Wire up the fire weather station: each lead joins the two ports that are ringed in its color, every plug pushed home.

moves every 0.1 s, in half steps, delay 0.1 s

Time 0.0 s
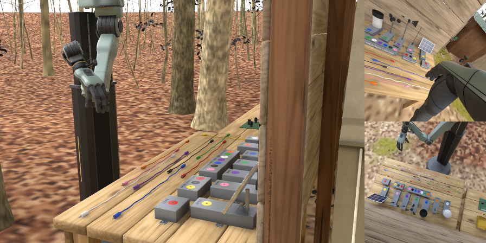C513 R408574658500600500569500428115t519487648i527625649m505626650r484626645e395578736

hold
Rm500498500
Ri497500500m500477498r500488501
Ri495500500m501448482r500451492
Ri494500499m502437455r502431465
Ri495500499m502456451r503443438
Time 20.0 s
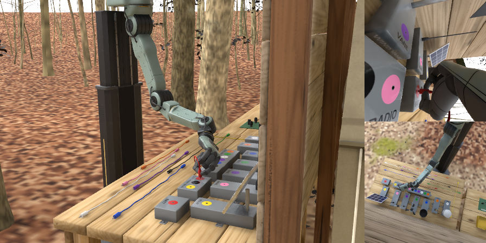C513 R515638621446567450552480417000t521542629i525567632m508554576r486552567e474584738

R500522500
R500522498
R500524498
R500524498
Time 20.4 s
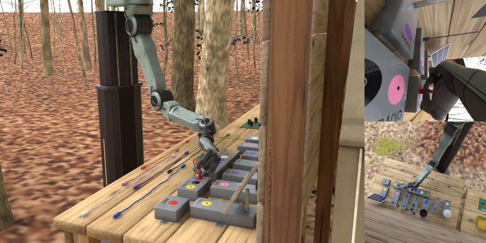C513 R515640621446567450552480417000t518543628i524568633m508554576r486552567e475583738

hold
hold
R500512500500500500500
R500504502t506518490i504481486m500500503r500498503
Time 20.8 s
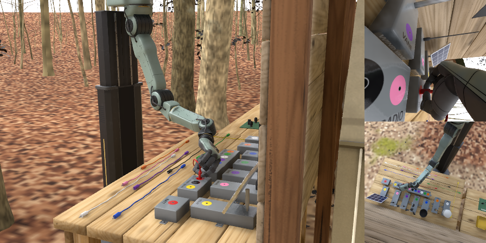C513 R515641621446567450552480417000t518543628i524568633m508554576r486552567e475583737

R500502500t505503497i501497494m500498508r501497508
R500502502t504502500i500500497m500499508r500499508
R507494507503500493500t504498501i499505498m500500507r500498509
R518484513506500489500t503494501i499508499m500501507r500499508
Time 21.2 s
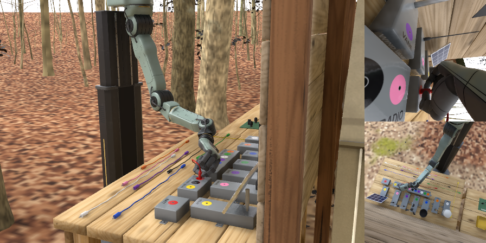C513 R515641621446568450552480417000t521542628i524570631m508552584r486550575e474584738

R529472520510500484500t501489502i498511500m500499504r500499506
R541462528513500482500t500489501i499510500m500500502r500500501
R552454536512500484500t499490500i499509500
R557448540510500488500t499490500i499509500r500500498
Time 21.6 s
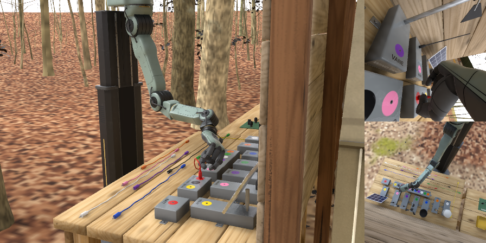C513 R523634626455578456549480415017t523531629i523582630m508552589r486548581e474584740

R537438529517492489500t498490505i498510506
R515428518524484486500t496490511i498507509
R503424520528478484500t496490514i498509514
R503422530529476481500t499495509
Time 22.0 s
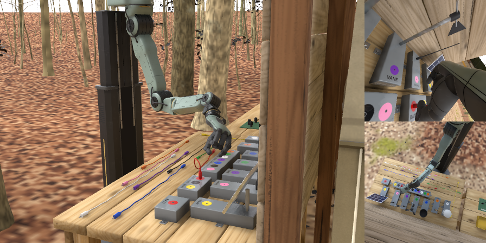C513 R531620633467587464555487417037t519518638i520594639m508552589r486548580e474585741

R504428550531474481500t500497505
R505438570535472480500t498500502
R505454582537472478500t500501500
R504470588537472478500t501501499
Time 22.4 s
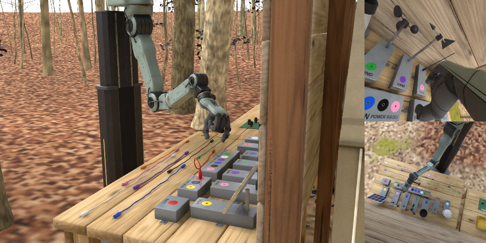C513 R533606646487597481570495428043t518514646i520599646m508552589r486548580e470585739

R500486591537472480500t501498500
R500496593537472480500
R503504595537472480500t499499501
R503510595539472480500t501500500i500499499
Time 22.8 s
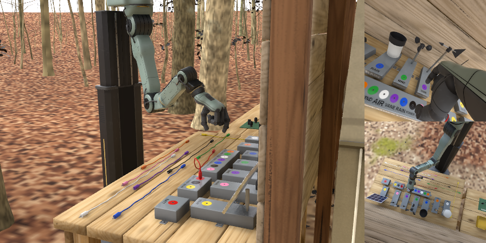C513 R535603668505600506583499444044t519513645i520599646m508552589r486548580e466587742

R500516593539472478500t501504494i500496493
R500520591539472478500t503508485i502493488
R500524591537472480500t502510485i502492487
R502526593537472480500t502510490i502491492
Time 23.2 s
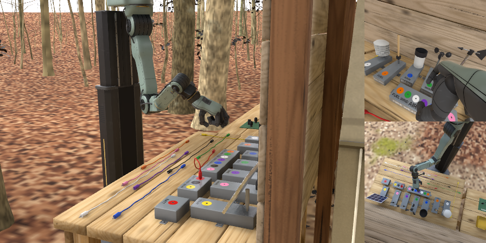C513 R537606690516592534593497464033t521520635i521592636m508552589r486548580e461589746

R503530595532478483500t501510496i501491496
R501530595521486489500t501508499i501494499
R501530597511494494500t500505500i501495500
R503530597t500501500i500496500
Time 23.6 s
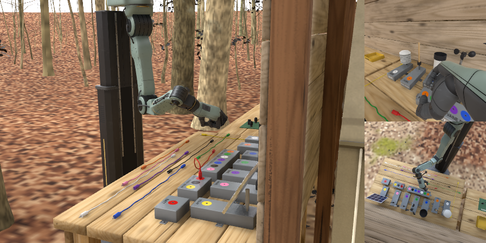C513 R538611709520583552597492476018t522530629i523583630m508552589r486548580e456591755

R501526585
R500520565t500501500i500499500
R500514536t500500499i500498499r500500499
R500506512t500499500i500500501r501500500
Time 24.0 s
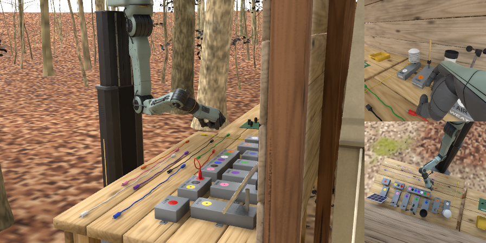C513 R538616728520582554597492476015t522532629i523579630m508552589r486548580e449593769

Rt500501500i500501500
Ri500501500
Rr499500500
R500504500
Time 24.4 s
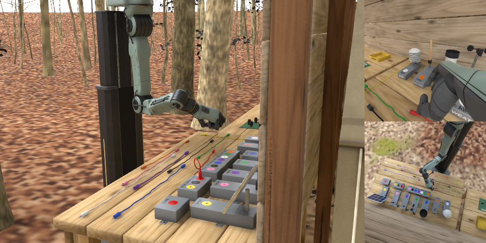C513 R538617729520582554597492476014t522533629i523579630m508552589r487548580e448593770

R500518500e502518498
R500534500e502536498
R500544500e500544500
R502552500e500542500
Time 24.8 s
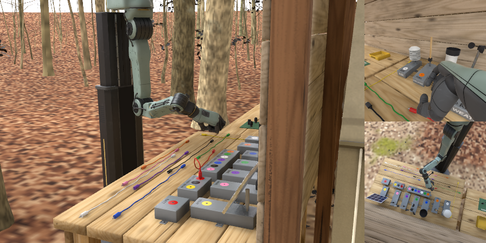C513 R538622729520582554597492476013t522533629i523579630m508552589r486548580e448597770

R500550500e500542500
R500544500e500542500
R500540500e500542500
R500538500e500542500
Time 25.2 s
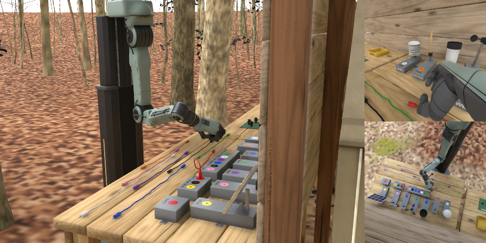C513 R538633729520582554597492476013t522533629i523579630m508552589r486548580e448607770

R500540500e500542500
R500536500e502542498
R500524500e502538498
R500510500
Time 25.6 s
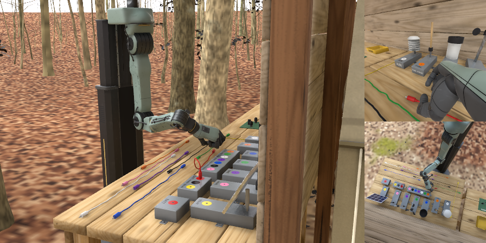C513 R538641729520582554597492476013t522533629i523579630m508552589r486548580e448616770

hold
hold
hold
R500502502
R502512514500498500500
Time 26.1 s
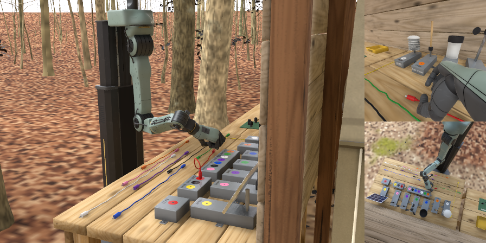C513 R538642729520582554597492476013t522533629i523579630m508552589r486548580e448618770

R502522528500496500500
R504532540500494500500
R505538544500494500500
R505534534
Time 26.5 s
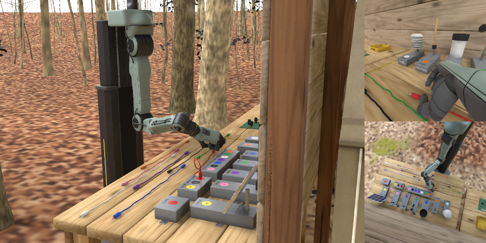C513 R539646735518582555597492479013t522533629i523579630m508552589r486548580e446618772

R503528520
R502520510
R501514504500500500500t500501500i500498500
R500510502t500504500i500495500
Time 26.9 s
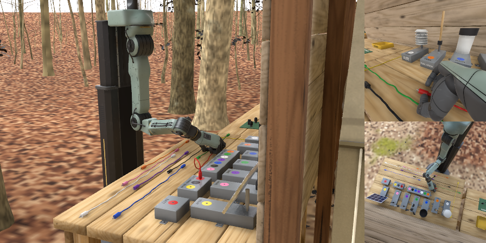C513 R540653740518582555598492480013t522534629i523579630m508552589r486548580e444618775

Rt500504500
R500502500t500504500i501495500
Ri501495500
Ri501495500
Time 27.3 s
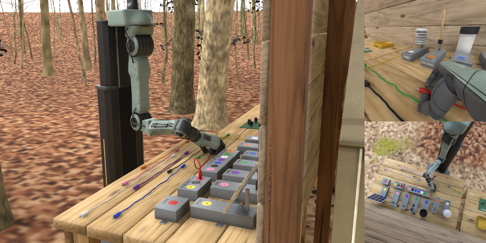C513 R540654740517582555598492481007t522537629i524574630m508552589r486548580e444618775

Rt500502500i500495500
Rt500502500i500495500
Rt500504500i500495500
Rt500500499i500499500
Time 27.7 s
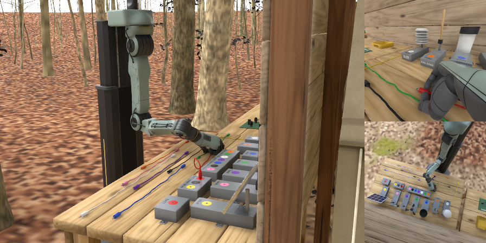C513 R540654740517582555598492481002t522539629i524568631m508552589r486548580e444618775

R500500500t500504498i501496498m500500499r500500499
R500494500t501507497i502493496m500500496r500500497
R500486500t501510496i502491495r500500496
R500474500t501508497i501492496m500500496
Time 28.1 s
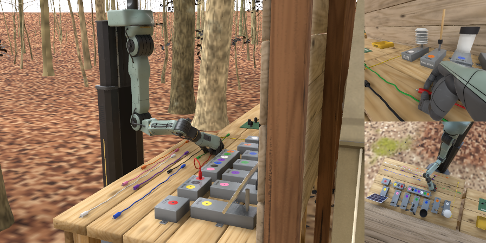C513 R540654740517582555598492481000t522540629i525567631m508552588r486548578e444618775

R500468500t500505498i500495497m500500496r500500497
R500478500m500500496r500500497
Rm500500496r500501497
Rm500500496r500501497
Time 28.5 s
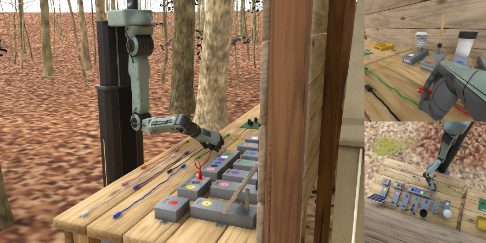C513 R540648740518582555598492481000t522541629i524567631m508553582r486548574e444618775

Rm500500496r500501497
R498496498
R490480489496500503500m500501498r500501497
R480464475492502503500
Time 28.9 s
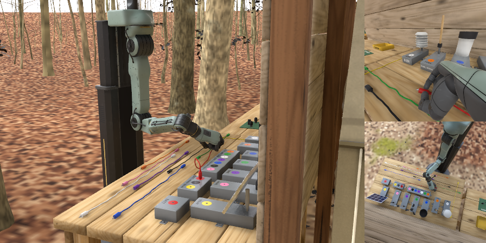C513 R540648740517582555598492481000t522541629i524567631m508553577r486549570e444618775

R465452455485504506500i501494497m500501499r500502498
R454448440479506509500t501506497
R451448431478506512500t501507497i502492496
R450452427478506512500t501508496i502491495
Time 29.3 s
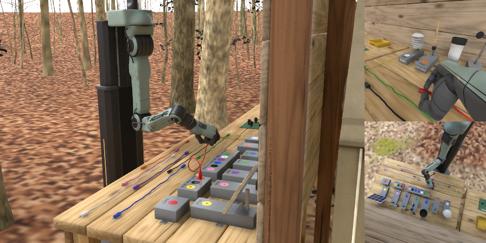C513 R534640733516587547598494479001t522541629i524567631m508554576r486551568e446618773

R451458421476506512500t501509496
R453462418476504514500t501510495i501490494
R457464416478504514500
R458466413478506512500i502490494
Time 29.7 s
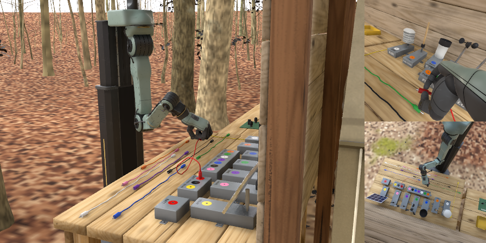C513 R521629713509595529597499474001t522541629i524567631m508554576r486552567e450618766

R460470411476506512500
R462472409476506512500
R463476407476506512500
R465478406476506512500
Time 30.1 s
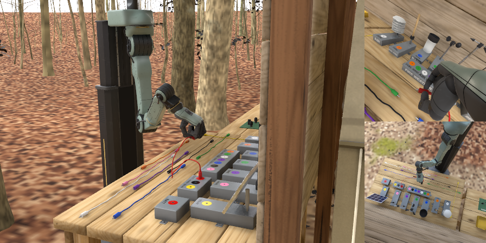C513 R511623694502599512595502469001t522541629i524567631m508554576r486552567e454617755

R467482406476506512500
R469486404476506512500
R473488403476506512500
R475490403474506512500
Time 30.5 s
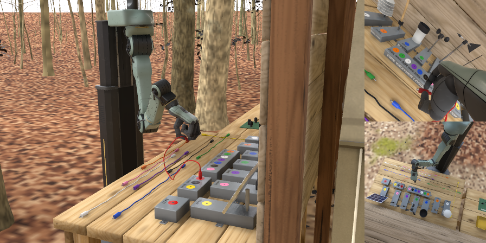C513 R503619672494600495593504465001t522541629i524567631m508554576r486552567e456614744

R477492402474506512500
R479496402476506512500
R480500400475506510500
R482502400473506510500
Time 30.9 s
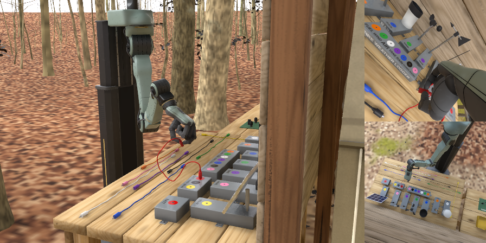C513 R497617650484596478591506459001t522541629i524567631m508554576r486552567e457611736

R484504399473506510500
R486506399474506512500
R490508398474506512500
R493514400473506510500
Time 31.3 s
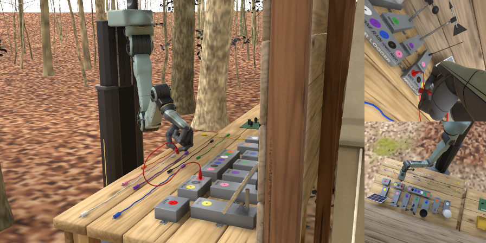C513 R492617627475589463589506454001t522541629i524567631m508554576r486552567e459608729

R495516400473506510500
R497518399473506510500
R498522399475504510500
R501526401473504510500
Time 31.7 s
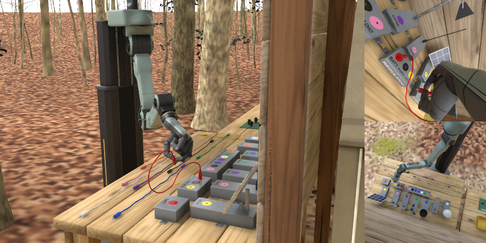C513 R490620605466579450586504449001t522541629i524567631m508554576r486552567e460604722

R503528402473506510500
R504530408475504510500
R506530418477504510500
R505530428479504507500
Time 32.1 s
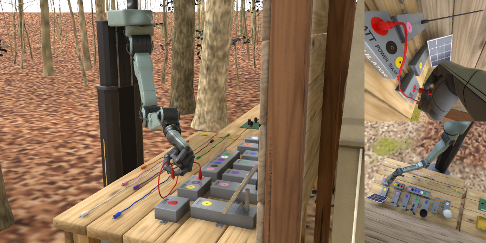C513 R489625583457566439583502444001t522541629i524567631m508554576r486552567e463598713

R506530436481502507500
R504532445485502506500
R503532457488500504500
R505520477
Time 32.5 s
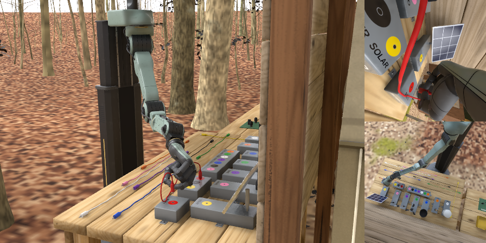C513 R488632568451555433581500441001t522541629i524567631m508554576r486552567e466590704

hold
R502500502t501509496i502491495
Rt500506498i501494497
Rt500505498i501495497
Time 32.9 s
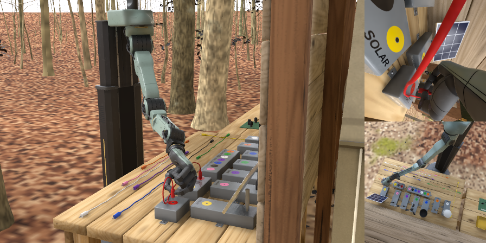C513 R489634565451553431581499442001t522541629i525567631m508554576r486552567e467587701

R500506500
R500510500498500498500
R500510500
R500508500
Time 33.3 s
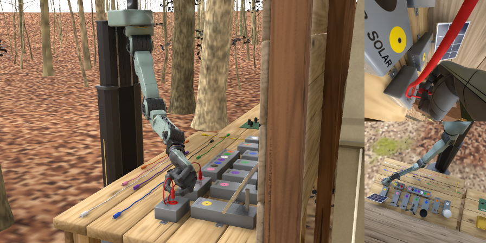C513 R489635565451553431581499442001t522541629i524567631m508554576r486552567e467588702

R500508498
R500508500
R500504500
hold
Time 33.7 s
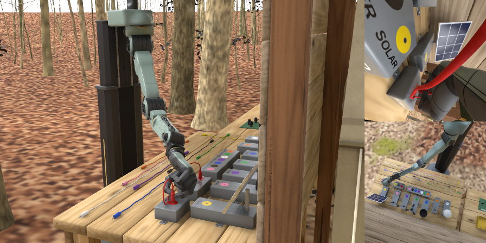C513 R489637564452553430581498442001t522541629i524567631m508554576r486552567e467587701

hold
hold
hold
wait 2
R500502500500500498500
